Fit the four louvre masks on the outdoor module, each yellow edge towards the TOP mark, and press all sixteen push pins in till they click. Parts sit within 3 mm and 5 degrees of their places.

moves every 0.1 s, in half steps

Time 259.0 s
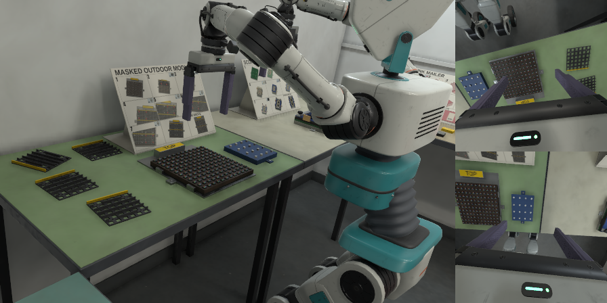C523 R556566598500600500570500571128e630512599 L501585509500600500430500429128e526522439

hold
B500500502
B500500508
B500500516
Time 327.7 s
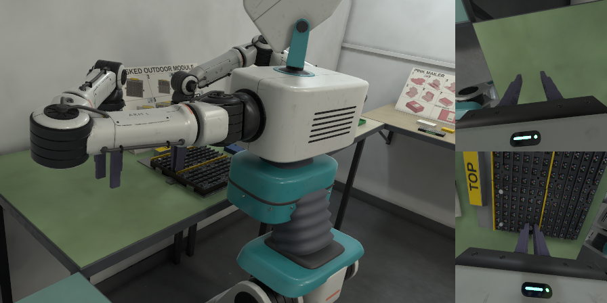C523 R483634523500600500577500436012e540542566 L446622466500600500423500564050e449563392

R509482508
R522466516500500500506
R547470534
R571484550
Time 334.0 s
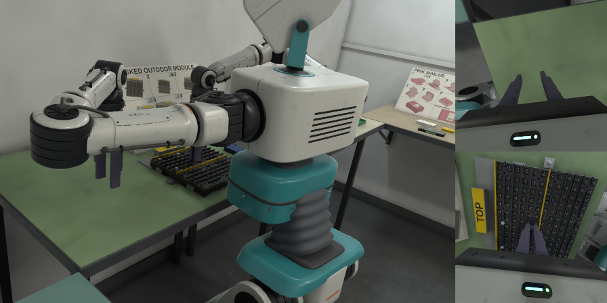C523 R495632538500600500577500436008e554540579 L446622466500600500423500564050e449563392

R502516500
R502518500
R500520500
R500520502
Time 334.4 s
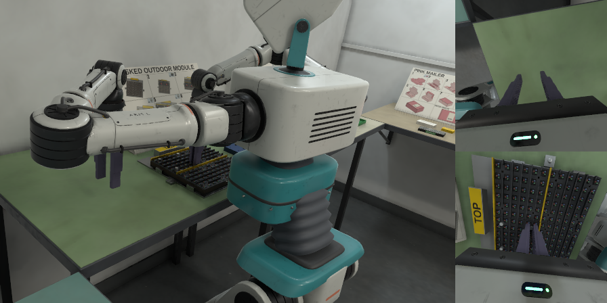C523 R495634538500600500577500436008e553541579 L446622466500600500423500564050e449563392

hold
hold
R502506500
R502500500500500500510
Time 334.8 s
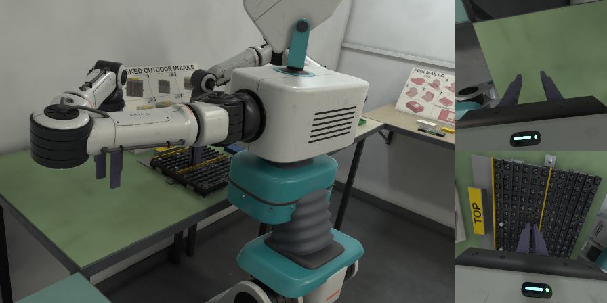C523 R495634538500600500577500436008e553541580 L446622466500600500423500564050e449563391

R502500500500500500504
hold
hold
R500498500
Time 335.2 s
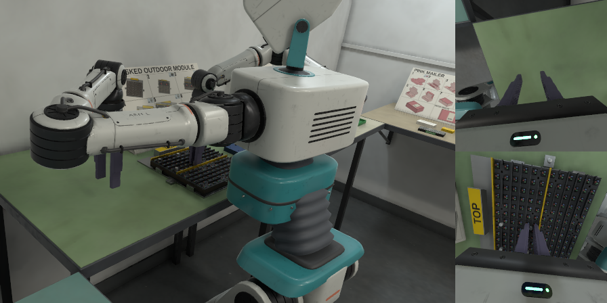C523 R496634538500600500577500436012e553541580 L446622466500600500423500564050e449563392

hold
hold
hold
R505484509
R512468522500500500506
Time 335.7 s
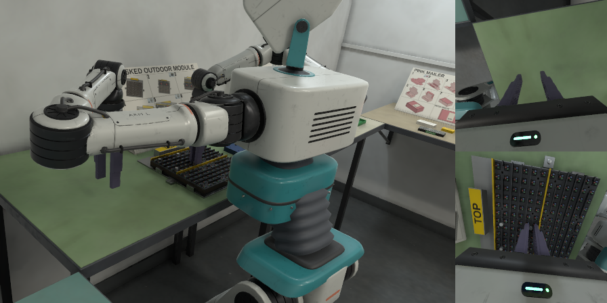C523 R496632539500600500577500436012e554541580 L446622466500600500423500564050e449563392

R530470550
R545482572e565486535
R551492582500500498500
R553498584
